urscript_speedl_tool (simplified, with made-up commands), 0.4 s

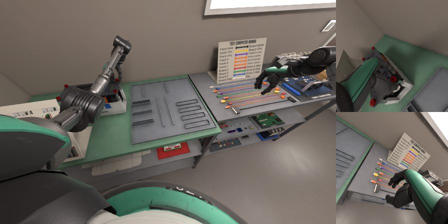R 433 336 418, 1 100 -1, 2 1 100, 28, tips 15 25 124, 24 68 125, 7 68 125, -10 40 66, -21 39 60. L -314 389 587, -1 100 0, 100 1 -8, 24, tips 15 -27 125, 23 -67 125, 7 -66 125, -10 -41 66, -21 -39 60. Base. Head 17 49. Camera 572, -1 77 64, 100 1 0

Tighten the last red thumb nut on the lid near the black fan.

right: speedl(in_tool([0.000, 0.000, 0.000, 0.00, 0.00, 0.00]), a=5)
right: rq_move(182)
right: set_thumb([0.000, 0.000, 0.000])
right: set_index([0.000, 0.000, 0.000])
right: set_middle([0.000, 0.000, 0.000])
right: set_ring([0.000, 0.000, 0.000])
right: set_little([0.000, 0.000, 0.000])
left: speedl(in_tool([-0.002, 0.000, -0.001, 0.00, 0.00, -0.02]), a=5)
left: rq_move(221)
left: set_thumb([0.000, -0.017, 0.000])
left: set_index([0.000, 0.015, 0.000])
left: set_middle([0.000, 0.012, 0.000])
left: set_ring([0.000, 0.000, 0.000])
left: set_little([0.000, 0.000, 0.000])
set_base([0.000, 0.000, 0.000])
set_head([0.00, 0.00])
